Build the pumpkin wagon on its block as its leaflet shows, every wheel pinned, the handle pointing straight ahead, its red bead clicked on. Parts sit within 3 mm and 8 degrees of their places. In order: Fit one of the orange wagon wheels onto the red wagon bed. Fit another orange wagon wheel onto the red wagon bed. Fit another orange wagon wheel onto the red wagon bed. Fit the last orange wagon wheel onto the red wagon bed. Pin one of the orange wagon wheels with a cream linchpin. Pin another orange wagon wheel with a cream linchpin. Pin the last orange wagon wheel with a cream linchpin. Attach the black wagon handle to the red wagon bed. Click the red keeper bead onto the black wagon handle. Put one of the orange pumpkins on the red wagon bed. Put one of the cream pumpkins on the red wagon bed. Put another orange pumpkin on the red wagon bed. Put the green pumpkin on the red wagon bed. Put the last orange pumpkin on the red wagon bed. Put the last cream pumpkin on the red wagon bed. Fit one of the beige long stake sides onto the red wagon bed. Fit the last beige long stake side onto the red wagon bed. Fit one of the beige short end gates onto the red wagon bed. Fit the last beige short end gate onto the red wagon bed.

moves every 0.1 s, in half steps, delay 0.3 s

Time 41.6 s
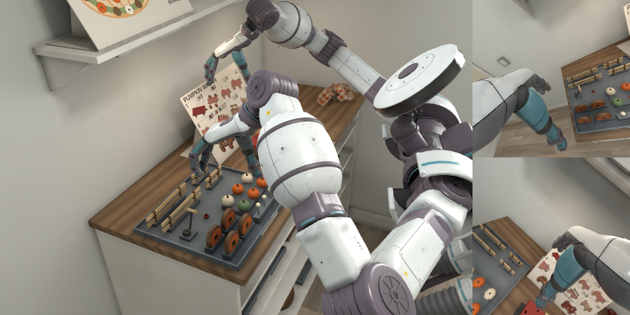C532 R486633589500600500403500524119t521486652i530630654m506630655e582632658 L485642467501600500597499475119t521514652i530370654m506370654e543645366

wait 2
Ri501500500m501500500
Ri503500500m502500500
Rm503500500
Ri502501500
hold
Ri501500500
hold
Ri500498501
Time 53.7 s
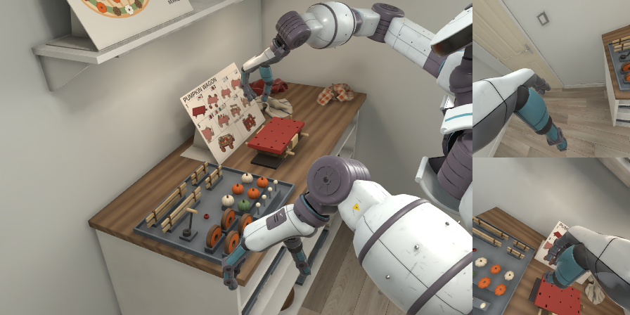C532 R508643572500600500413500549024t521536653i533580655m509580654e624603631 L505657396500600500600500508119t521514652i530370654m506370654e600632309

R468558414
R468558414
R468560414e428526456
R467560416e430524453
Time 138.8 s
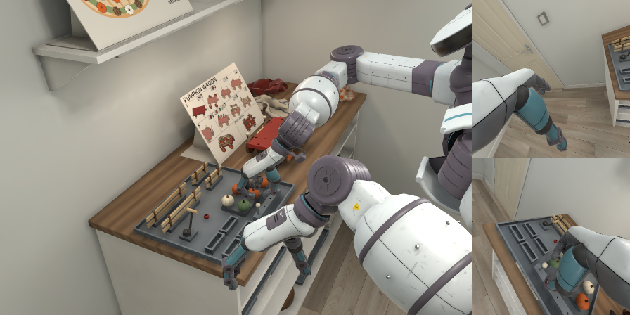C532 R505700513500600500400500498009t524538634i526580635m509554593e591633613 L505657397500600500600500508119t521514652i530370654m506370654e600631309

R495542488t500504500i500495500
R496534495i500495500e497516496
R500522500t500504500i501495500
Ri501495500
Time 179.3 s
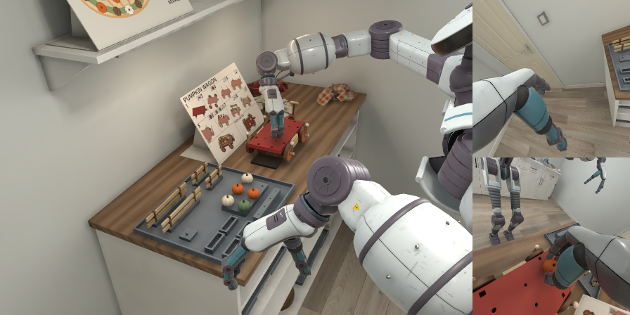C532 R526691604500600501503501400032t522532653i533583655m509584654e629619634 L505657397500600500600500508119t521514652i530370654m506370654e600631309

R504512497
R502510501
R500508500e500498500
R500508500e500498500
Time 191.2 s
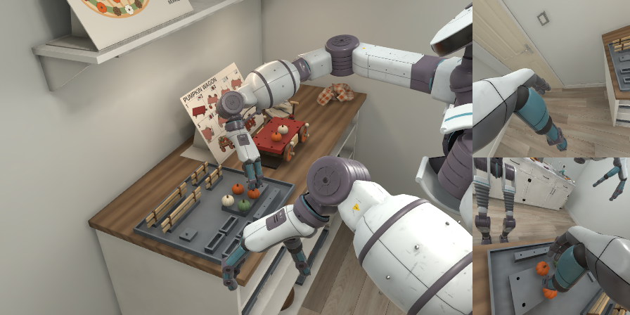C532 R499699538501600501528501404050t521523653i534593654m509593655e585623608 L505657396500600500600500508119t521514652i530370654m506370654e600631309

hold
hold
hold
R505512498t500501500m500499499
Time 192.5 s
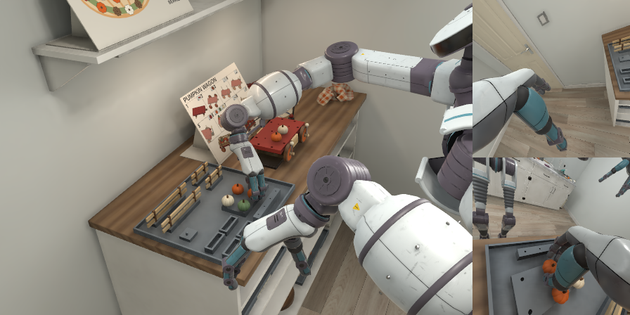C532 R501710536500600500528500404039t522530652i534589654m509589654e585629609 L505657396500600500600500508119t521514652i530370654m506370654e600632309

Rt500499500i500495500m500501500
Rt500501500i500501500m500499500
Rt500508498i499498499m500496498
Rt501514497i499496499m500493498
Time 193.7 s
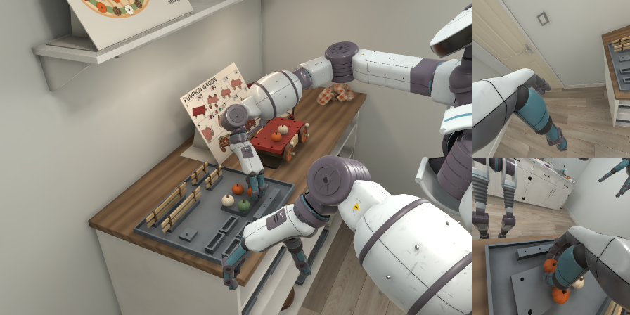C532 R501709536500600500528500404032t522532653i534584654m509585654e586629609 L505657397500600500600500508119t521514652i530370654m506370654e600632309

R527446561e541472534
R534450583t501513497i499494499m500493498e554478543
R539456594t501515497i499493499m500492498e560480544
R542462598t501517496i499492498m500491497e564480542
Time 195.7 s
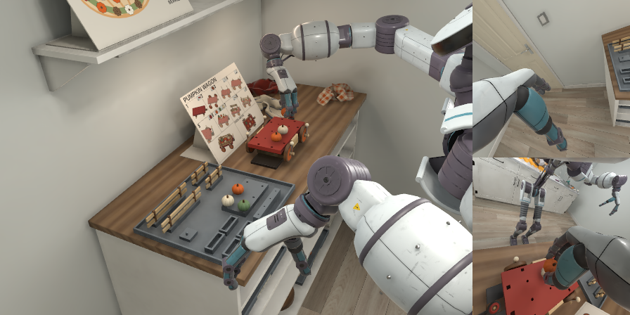C532 R539680625499600499528499404032t522532653i534583654m509584654e634615636 L505657396500600500600500508119t521514652i530370654m506370654e600631309

R500540504t501511498i499496499m500494498e498514499
R498524499
hold
Ri499495499
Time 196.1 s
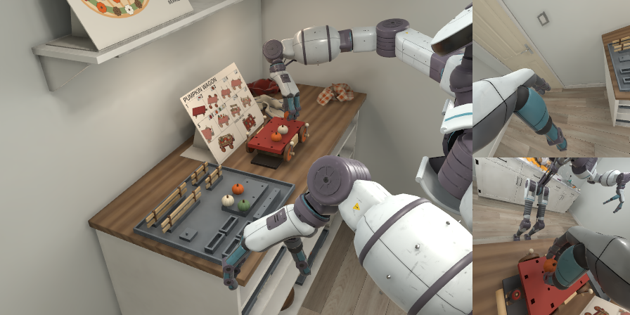C532 R541688631500600499528499404032t522532653i534584654m509584654e636618636 L505657397500600500600500508119t521514652i530370654m506370654e600631309

hold
R502500501
R502506501
R502512501
R502514501
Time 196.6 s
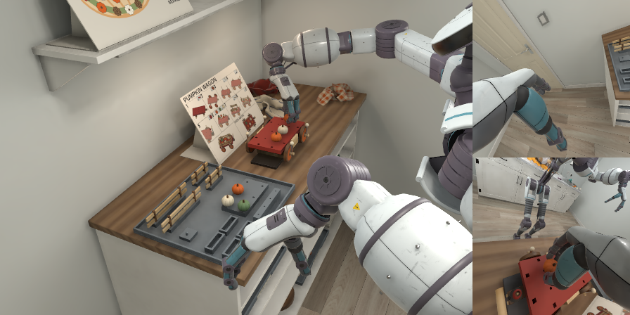C532 R541690631500600499528499404032t522532653i534584654m509584654e636619636 L505657396500600500600500508119t521514652i530370654m506370654e600631309

R502512501
R500508500
R500506500
R500504500
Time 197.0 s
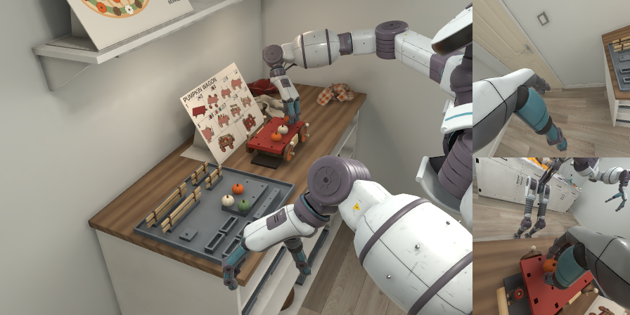C532 R541692631500600499528499404032t522532653i534584654m509584654e636620636 L505657396500600500600500508119t521514652i530370654m506370654e600631309

hold
hold
R500508500t501506499i500498499m500497499
R500514500t500501500i500499500m500499500
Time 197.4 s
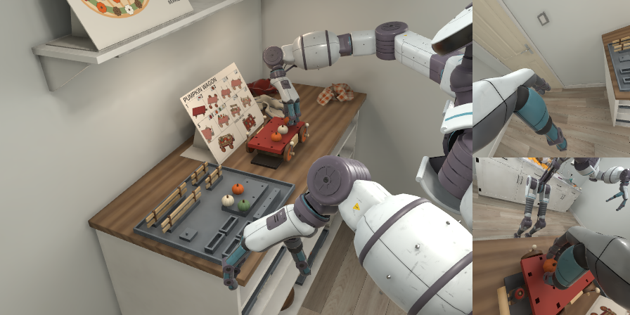C532 R542693631500600499528499404032t522532653i534584654m509584654e636621636 L505657396500600500600500508119t521514652i530370654m506370654e600631309

R500512500t500499500i500501500m500501500
hold
Rt500499500i500501500m500501500
Rt500499500i500501500m500501500
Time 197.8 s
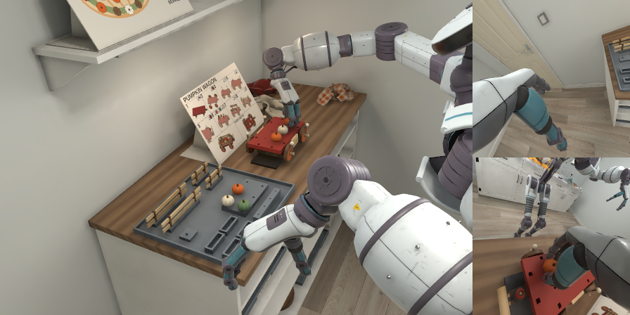C532 R542695631500600499528499404033t522531653i534584654m509585654e636622636 L505657396500600500600500508119t521514652i530370654m506370654e600631309

Rt500495500i500505500m500505500
R500496500t500494500i500506500m500506500
R500480500
R499462497t500500499i499500500m500500499e509480500
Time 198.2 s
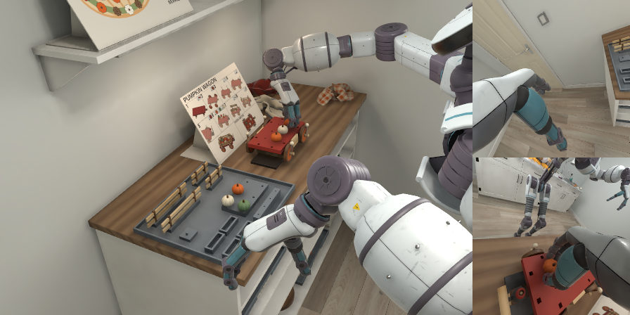C532 R542696631500600499528499404037t522529653i534586655m509587655e636622636 L505657396500600500600500508119t521514652i530370654m506370654e600631309

R498448486t500499500i499502500m500501500e506474501
R496444469500502500500i500502500e506472501
R489452443500506500500
R481466418500510500500t500499500m500501500
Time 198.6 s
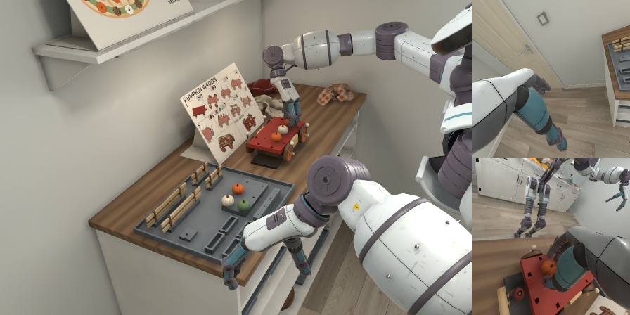C532 R541692631500600499528500404047t521524653i534591655m509592654e636620636 L505657397500600500600500508119t521514652i530370654m506370654e600631309

R477486401500512500500e498492499
R472496392500514500500e490492497
R469504390497516501500e484500496
R466510391497516501500e480502494
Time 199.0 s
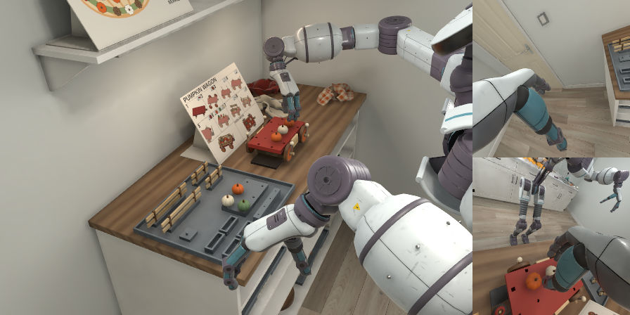C532 R540682620500600500524500403049t521523653i534593655m509593655e637616636 L505657396500600500600500508119t521514652i530370654m506370654e600631309

R463516391497516501500e471502492
R461516392497516501500e461504489
R458520393497516501500e457506487
R455520394499516502500e450506483
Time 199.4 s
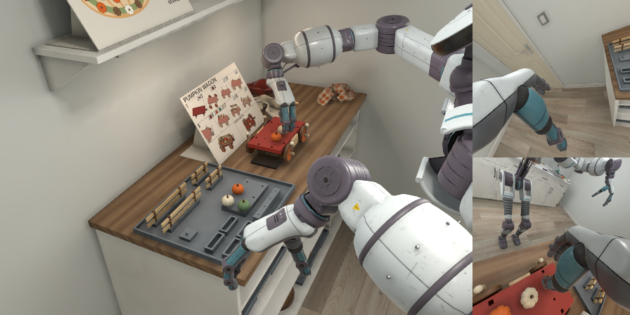C532 R534682598500600501514501401050t521523653i534593655m509593654e634615635 L505657396500600500600500508119t521514652i530370654m506370654e600631309

R452520397499516502500e449500481
R450522396499516502500e442504477
R446524398499516502500e439506474
R445524400499516502500e435504469
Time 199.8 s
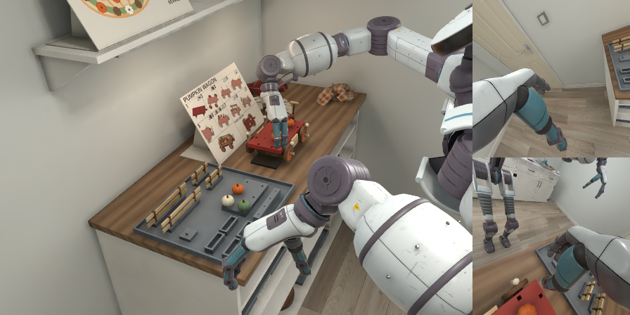C532 R525686576501600501502501400050t521523653i534593655m509593654e625615633 L505657396500600500600500508119t521514652i530370654m506370654e600631309

R442522403499516502500e432504465
R440524402497516501500e430508462
R436524405499516502500e430506457
R435522408498514504500e430502453
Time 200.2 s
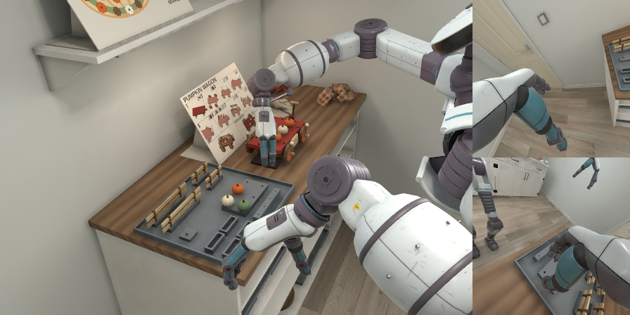C532 R514690555501600501491501400050t521523653i534593655m509593654e611615627 L505656396500600500600500508119t521514652i530370654m506370654e600631309

R437524416499510502500e432504449
R443526431499508502500e439512453
R454522450e456514464
R469522468e469512473
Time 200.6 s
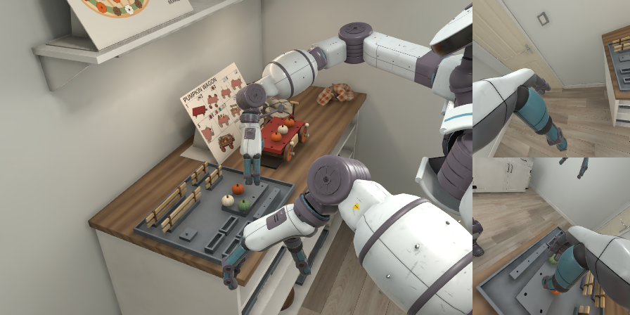C532 R502695535501600501480501402050t521523653i534593655m509593654e596616617 L505656396500600500600500508119t521514652i530370654m506370654e600632309

R485512486e483504485
R496504495e496502495
Re503508504
hold
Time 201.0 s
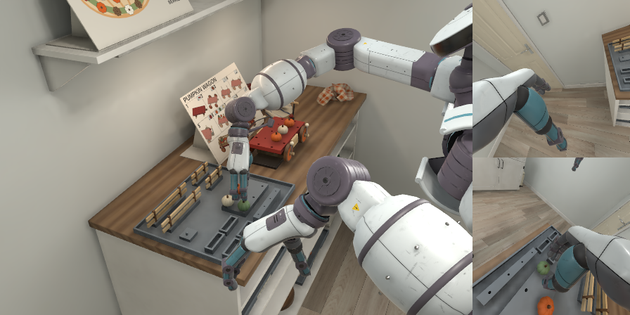C532 R492700523501600500476501403050t521523653i534593655m509593654e585618609 L505657396500600500600500508119t521514652i530370654m506370654e600631309

hold
R502510496t500502500i500498500m500498500
R505528494t500503500
R509542491t501509499i499496499m500496499e498520499
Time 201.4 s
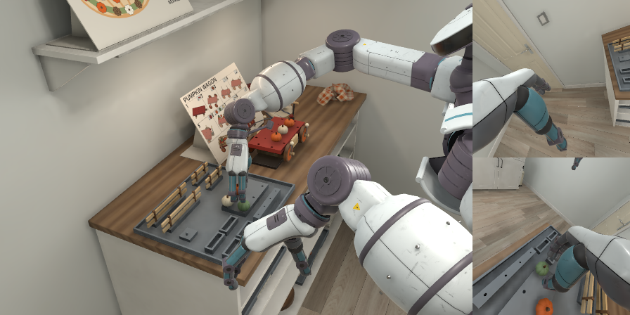C532 R492700523501600500476500403050t521523653i534593655m509593654e585619609 L505657396500600500600500508119t521514652i530370654m506370654e600632309

R508544493t500502500i500498500m500498500e496516495
R505540494t500503500i500496500m500495500
R501528498t499502501
R500516500t500503500i500496500m500495500
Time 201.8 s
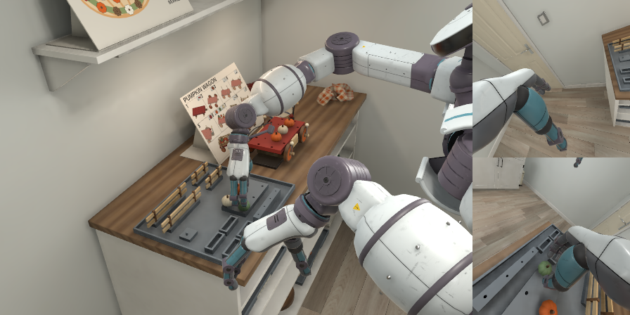C532 R493705522501600500476500403044t522526653i534591654m509591654e585621608 L505657396500600500600500508119t521514652i530370654m506370654e600632309

Rt500504500i500496500m500495500
Rt500500499i500496500m500501500
Rt500501500i500501500m500499500
Rt500508499i499498500m500496499
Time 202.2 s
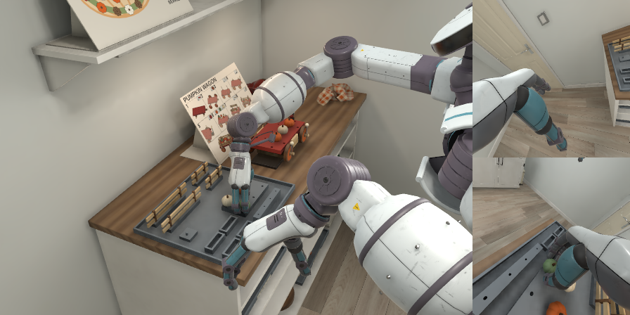C532 R493711521501600500476500403036t521530653i534586654m509586654e584624608 L505657396500600500600500508119t521514652i530370654m506370654e600631309

Rt501514498i499495499m500493498
hold
Rt501512497i500493498m499492497
R500498500m499492498
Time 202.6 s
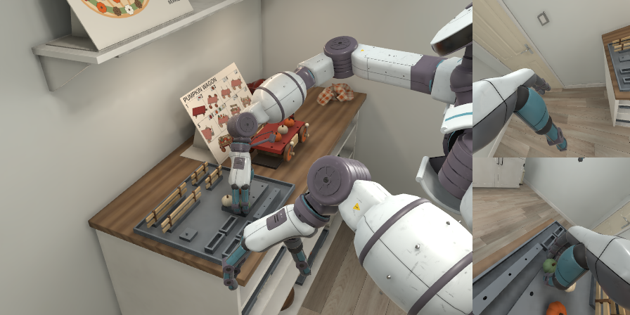C532 R493711521500600500476500403035t521530653i534585655m509585655e584624608 L505657396500600500600500508119t521514652i530370654m506370654e600631309

R500482500i499494499
R500464500
R502446505e506466505
R504440513e512462511
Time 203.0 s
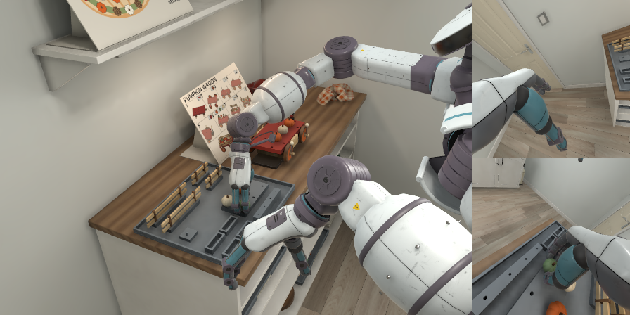C532 R493711521500600500476500403032t522532653i534584654m509584654e584624608 L505657396500600500600500508119t521514652i530370654m506370654e600631309

R510442539e527470523
R516454565e541482534
R523462588t500513497i499494498e554488543
R525470600t500515496i499493498m500492497e559492543
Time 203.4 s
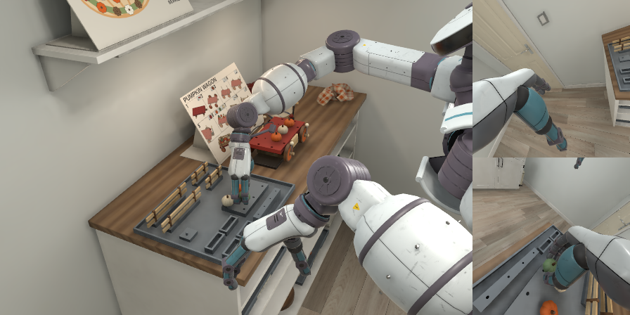C532 R493701522500600500476500403032t522532653i534584655m508584655e586618609 L505657396500600500600500508119t521514652i530370654m506370654e600631309

R526476608t501517496i499492498e561496543
R526480608t501518496m500491497e559500539
R529486607e556504535
R526482608e558496532
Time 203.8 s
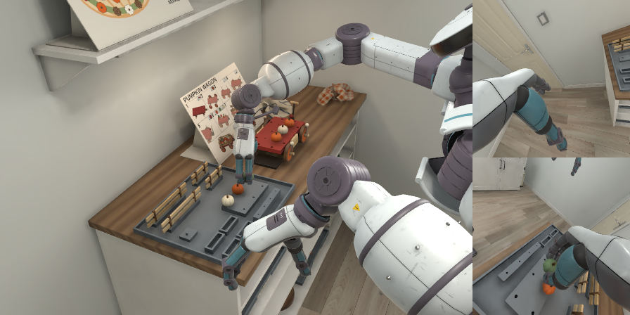C532 R498693539500600500476500403032t522532653i534584654m508584655e596615618 L505657397500600500600500507119t521514652i530370654m506370654e600632309

R526484608e553496527
R528488608e548500525
R528488608e549500523
R526486608e548500520
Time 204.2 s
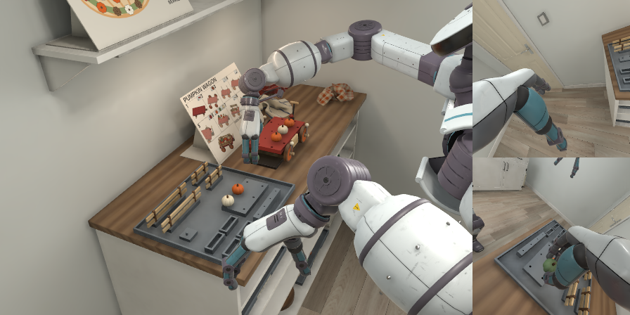C532 R503689561500600500476500403032t522532653i534584654m508584654e609615625 L505657396500600500600500508119t521514652i530370654m506370654e600631309

R527486606e541500516
R527488606e536498514
R524490598
R521496582503500499500
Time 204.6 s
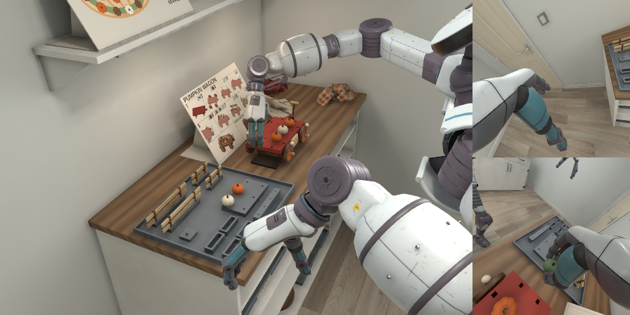C532 R509686584500600500476499403032t522532653i534584654m508584654e620616630 L505657396500600500600500508119t521514652i530370654m506370654e600631309

R515510559
R509520536
R503530517e500506500
R502532505t500512497i499494499m501494498
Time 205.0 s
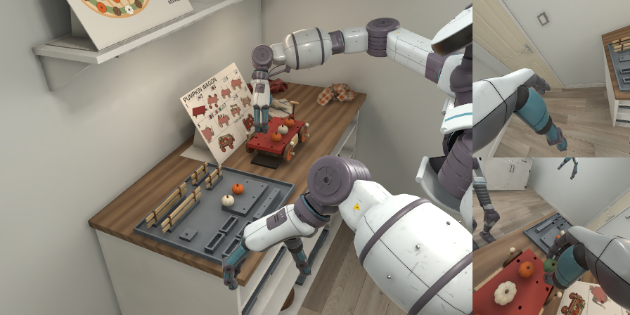C532 R514684604500600500476500403032t522532653i534584654m508584654e626617633 L505657397500600500600500508119t521514652i530370654m506370654e600631309

R501522498
hold
hold
hold
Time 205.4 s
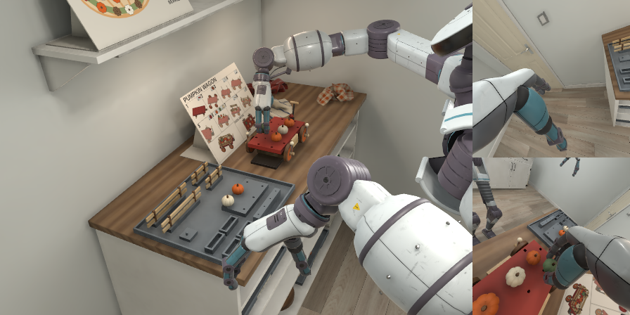C532 R515689609500600500476500403032t522532653i534584654m509584654e627619633 L505657396500600500600500508119t521514652i530370654m506370654e600632309

R498506499499500497500
R498512499497500496500
R499514497497500496500
R498510499
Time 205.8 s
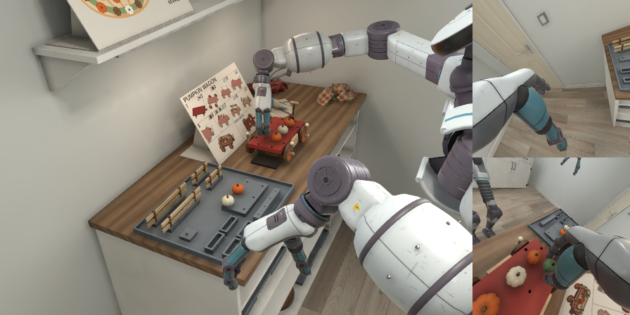C532 R516690609500600501476501403032t521532653i534584655m509584654e627619634 L505657396500600500600500508119t521514652i530370654m506370654e600632309

R500508500
R500506500
R500504500
hold
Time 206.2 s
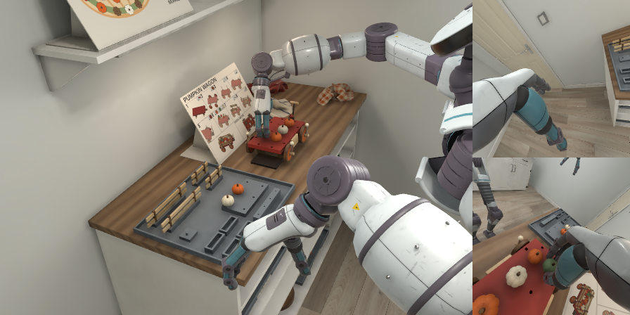C532 R515693609502600499476500403032t521532653i534584655m509584654e625621633 L505657397500600500600500508119t521514652i530370654m506370654e600632309

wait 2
R500506500t500509498i499496499m500495499
R500512500500502500500t500503500i500498500m500498500
R500512500t500499500i500501500m500501500
R500504500500500500500
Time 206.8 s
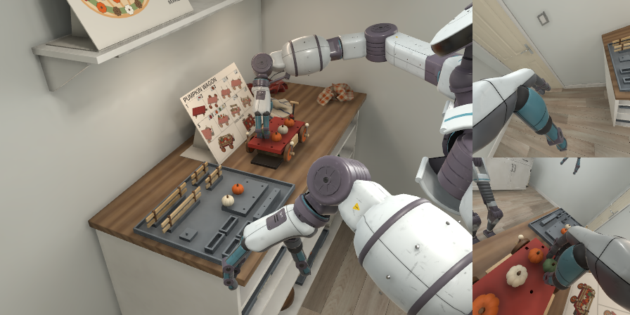C532 R515694609502600499476500403032t521532653i534584655m509584654e625621633 L505657396500600500600500508119t521514652i530370654m506370654e600632309

Ri500501500
Rt500499500i500501500m500501500
Rt500497500i500503500m500503500
R500498500t500493500i500507500m500508500
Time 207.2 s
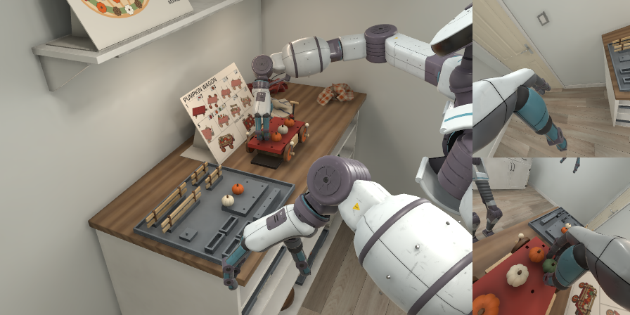C532 R515695609502600499476500403036t521530653i534585655m509585655e625622633 L505657397500600500600500508119t521514652i530370654m506370654e600632309

R500482500t500495500i500506500m500506500
R501464498t500501500i499500500m500500499e506480501
R502454487500504500500t500499500i500501500m500501500e508470502
R501456476500512500500t500498500
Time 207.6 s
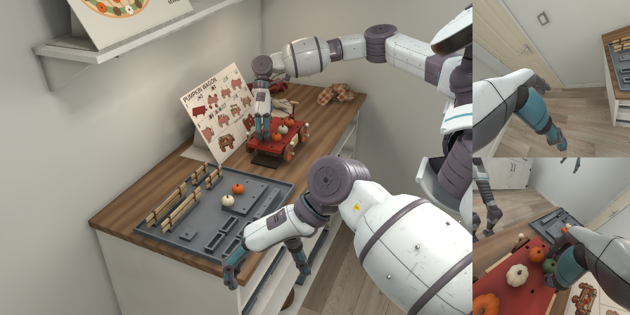C532 R515695609502600499476500403043t521526653i534589655m509589655e625622633 L505657396500600500600500508119t521514652i530370654m506370654e600632309

R501468467500522500500
R502482465500532500500i500501500
R502490465499538502500
R499494466499540502500e536482509
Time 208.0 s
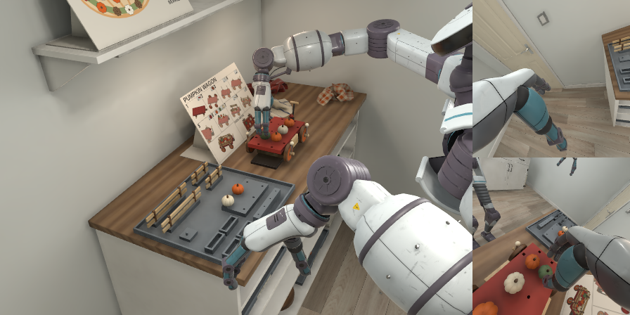C532 R515687606502600499472500404048t521524653i534592655m509592655e627617633 L505657396500600500600500508119t521514652i530370654m506370654e600631309

R499496466499540502500e530474507
R499496463499540502500
R499498463499540502500
R496500464499538502500
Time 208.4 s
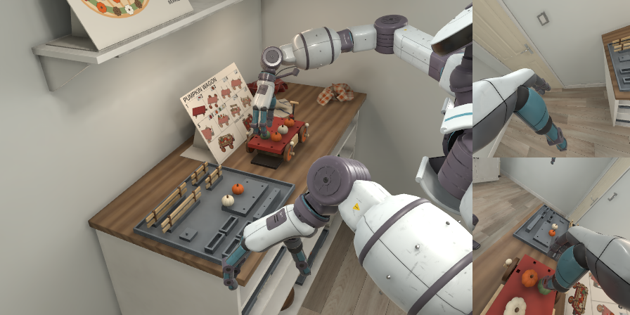C532 R516685599502600499449501414050t521523653i534593655m509593655e634614635 L505657397500600500600500508119t521514652i530370654m506370654e600631309

R496502464499538502500
R494502463501540503500e505458496
R494502463501540503500e500446491
R494502463502538501500
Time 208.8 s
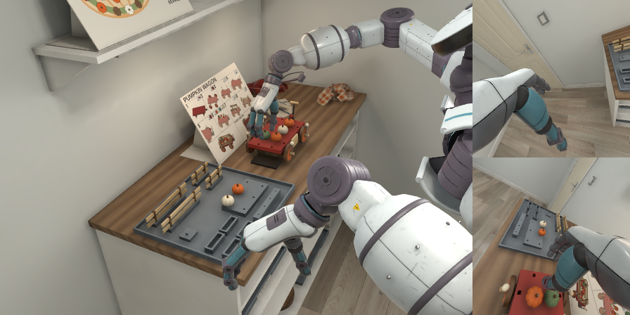C532 R515684591502600499426500432050t521523653i534593655m509593655e639609636 L505657396500600500600500508119t521514652i530370654m506370654e600631309

R491502464500538500500
R493508465500540500500e481470488
R491506464502540501500e481490493
R490504466502540501500e479496494
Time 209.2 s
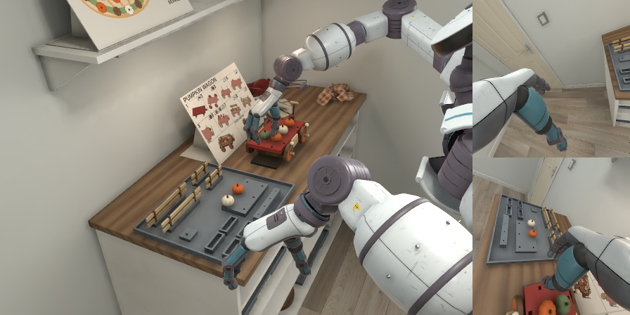C532 R514684584501600499410500456050t521523653i534593655m509593655e639599634 L505656396500600500600500508119t521514652i530370654m506370654e600631309

R490504466501540503500e471494490
R489506465501540503500e467498490
R489508465500540500500e459504488
R486508466500540500500e452502484 Le499500502
